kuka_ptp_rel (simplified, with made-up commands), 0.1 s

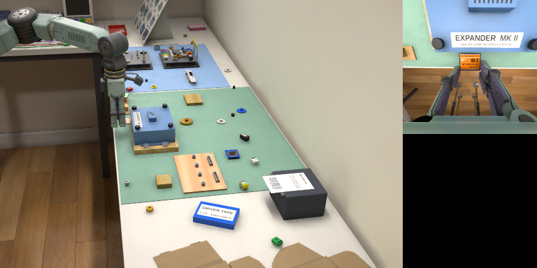R joints -38 107 93 84 73 89 -46, 796 -50 845, 0 1 -100, 0 -100 -1, 41. Torso joints 568. Base. Camera 771 -1515 1578, 18 86 -48, 98 -19 2

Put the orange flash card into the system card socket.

GRIP(35.0)
